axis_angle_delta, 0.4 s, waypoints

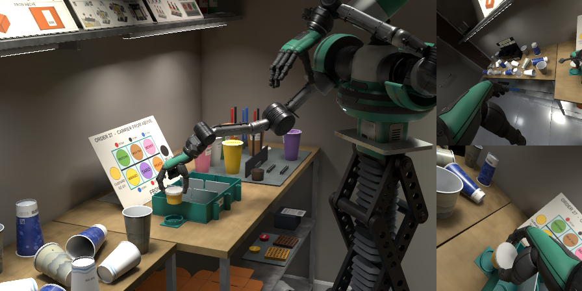R 629 -225 121, 0 -1 -100, 85 -52 0, 54, tips 15 12 124, 24 81 125, 7 82 125, -10 43 56, -22 42 51. L 412 179 530, 0 0 -100, -100 0 0, 96, tips 15 12 123, 21 -106 124, 4 -106 125, -13 -107 122, -28 -104 102. Base. Camera 1137 1480 754, -35 -90 -26, -93 37 -1

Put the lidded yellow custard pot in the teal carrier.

right position: 0.5 0.0 -5.0; rotation: -0.21 0.97 -0.13 0.1; gripper: 3.9; thumb: 0.2 2.3 -0.3; index: -0.1 -1.2 -0.2; middle: 0.0 -1.2 -0.3; ring: 0.0 0.0 0.0; little: 0.0 0.0 0.0
left position: 0.0 0.0 0.0
base: 0.0 0.0 0.0
